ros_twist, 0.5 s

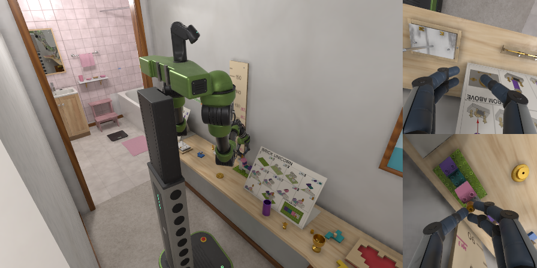R 494 101 983, -9 -3 -100, -93 36 8, 2, tips 0 -11 145, 12 15 146, -12 1 144. L 262 738 1023, 0 0 -100, -25 97 0, 37, tips 0 28 146, 12 -27 147, -12 -27 146. Base. Camera -403 -953 1893, 42 77 -47, 86 -50 -5

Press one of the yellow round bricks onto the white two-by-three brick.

right_twist: {linear: {x: 0.000, y: -0.001, z: -0.027}, angular: {x: 0.00, y: 0.00, z: 0.00}}
right_gripper: {position: 0.000}
right_thumb: {thumb_x: 0.000, thumb_y: 0.000, thumb_z: 0.000}
right_index: {index_x: 0.000, index_y: 0.000, index_z: 0.000}
right_middle: {middle_x: 0.000, middle_y: 0.000, middle_z: 0.000}
left_twist: {linear: {x: 0.000, y: 0.000, z: 0.000}, angular: {x: 0.00, y: 0.00, z: 0.00}}
left_gripper: {position: 0.037}
left_thumb: {thumb_x: 0.000, thumb_y: 0.000, thumb_z: 0.000}
left_index: {index_x: 0.000, index_y: 0.000, index_z: 0.000}
left_middle: {middle_x: 0.000, middle_y: 0.000, middle_z: 0.000}
cmd_vel: {linear: {x: 0.000, y: 0.000}, angular: {z: 0.000}}
